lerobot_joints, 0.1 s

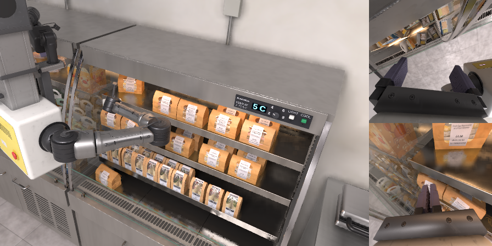R joints 87 30 -90 126 32 -50 -114, 473 54 1268, 56 70 -43, 78 -63 0, 4. L joints 15 125 26 117 -43 99 14, 288 357 1525, 14 -1 -99, -38 -92 -4, 94. Torso joints 502. Base. Camera -369 -1125 2065, 66 52 -54, 65 -76 6
{"right_j1.pos": 87.2, "right_j2.pos": 30.0, "right_j3.pos": -90.0, "right_j4.pos": 126.1, "right_j5.pos": 31.8, "right_j6.pos": -50.4, "right_j7.pos": -113.7, "right_grip.pos": 4, "left_j1.pos": 14.8, "left_j2.pos": 125.0, "left_j3.pos": 26.2, "left_j4.pos": 116.7, "left_j5.pos": -42.9, "left_j6.pos": 98.6, "left_j7.pos": 14.4, "left_grip.pos": 100, "t1.pos": 501.5, "forward.pos": 0.0, "left.pos": 0.0, "turn_left.pos": 0.0}

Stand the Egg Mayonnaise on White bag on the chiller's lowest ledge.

{"right_j1.pos": 90.1, "right_j2.pos": 26.1, "right_j3.pos": -89.2, "right_j4.pos": 118.9, "right_j5.pos": 34.9, "right_j6.pos": -50.8, "right_j7.pos": -114.2, "right_grip.pos": 7, "left_j1.pos": 14.8, "left_j2.pos": 125.0, "left_j3.pos": 26.2, "left_j4.pos": 116.6, "left_j5.pos": -42.9, "left_j6.pos": 98.6, "left_j7.pos": 14.4, "left_grip.pos": 100, "t1.pos": 501.4, "forward.pos": 0.0, "left.pos": -0.1, "turn_left.pos": 0.0}
